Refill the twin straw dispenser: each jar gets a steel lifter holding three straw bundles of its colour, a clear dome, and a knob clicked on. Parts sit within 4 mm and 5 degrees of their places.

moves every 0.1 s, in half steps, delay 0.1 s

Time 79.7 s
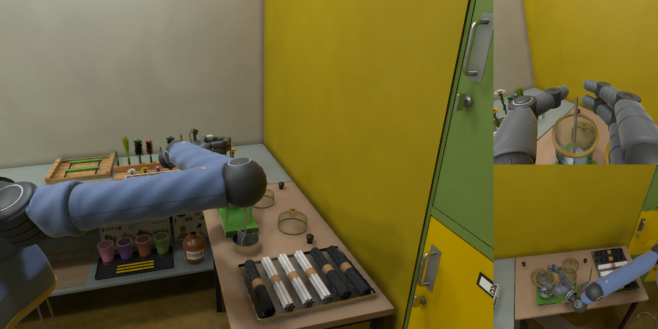C523 R470622606569502572572503431024t500476676i515522678m485522678e492595452

R497522502498514497500e494476544
R496520505498512497500e493470542
R493508504
hold
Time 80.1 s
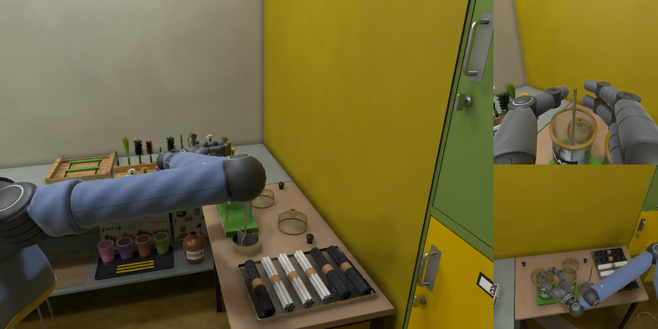C523 R471628606575502566566501425024t500476676i515522678m485522678e492593459

hold
hold
hold
hold
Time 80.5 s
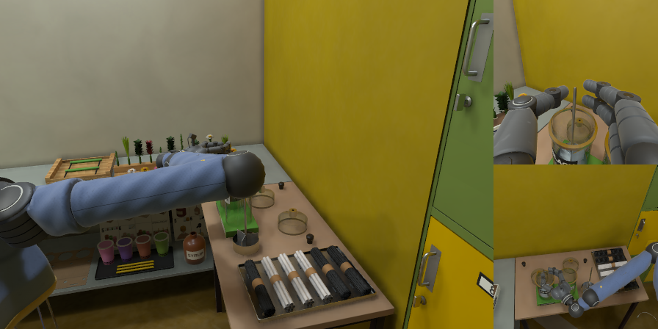C523 R471628606575501566566501425024t500476676i515522678m485522678e492592459

R498498501
hold
hold
hold
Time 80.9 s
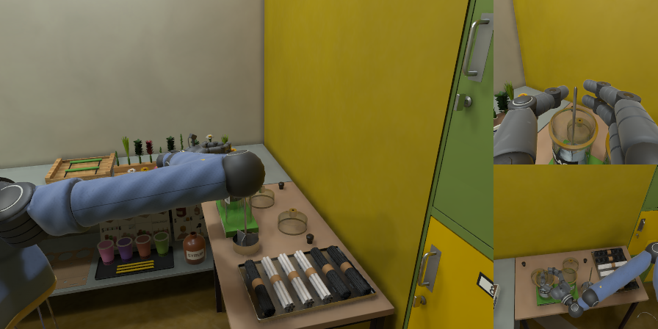C523 R471628606575501566566501425024t500476676i515522678m485522678e492592460

R498500501
R499504503
R502506503
R505506504
R507512507
